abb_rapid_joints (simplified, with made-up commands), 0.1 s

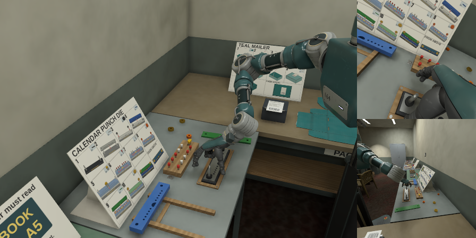R joints 51 51 -94 121 11 -80 122, 445 -137 866, 12 19 -98, 84 -55 0, 96, tips 17 -11 124, 23 105 124, 6 100 126, -10 40 66, -21 39 59. Torso joints 793. Base. Camera 676 831 1632, -10 -87 -49, -99 12 0
MoveAbsJ [50.8,51.5,-93.6,121.3,10.7,-80.3,122.5], v10, fine, tool0;
g_MoveTo 96.0;
Set_thumb [17.0,-10.9,123.6];
Set_index [22.9,105.1,124.2];
Set_middle [6.3,99.6,125.7];
Set_ring [-9.7,40.1,66.0];
Set_little [-21.0,39.1,59.4];
Set_torso [792.6];
Set_base [0.0,0.0,0.0];

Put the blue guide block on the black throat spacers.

Set_thumb [15.6,-12.2,122.8];
Set_index [23.9,106.1,124.2];
Set_middle [5.9,106.8,124.8];
Set_ring [-9.8,40.1,65.7];
Set_little [-20.8,39.0,59.5];
